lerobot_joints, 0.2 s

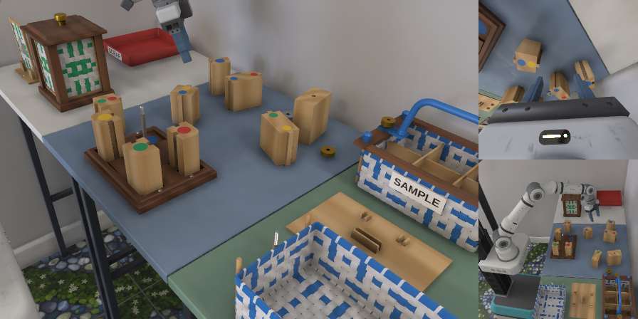R joints -33 42 70 -19 62 74, 662 318 146, 26 -17 -95, 55 84 -1, 62. Torso joints 421. Base. Camera 164 -538 517, 50 65 -57, 80 -60 2
{"j1.pos": -33.2, "j2.pos": 41.8, "j3.pos": 70.5, "j4.pos": -18.9, "j5.pos": 61.9, "j6.pos": 74.4, "grip.pos": 56, "t1.pos": 421.2, "forward.pos": 0.0, "left.pos": 0.0, "turn_left.pos": 0.0}

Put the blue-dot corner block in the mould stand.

{"j1.pos": -34.2, "j2.pos": 47.5, "j3.pos": 63.9, "j4.pos": -27.8, "j5.pos": 56.1, "j6.pos": 70.0, "grip.pos": 56, "t1.pos": 421.2, "forward.pos": 0.0, "left.pos": 0.0, "turn_left.pos": 0.0}
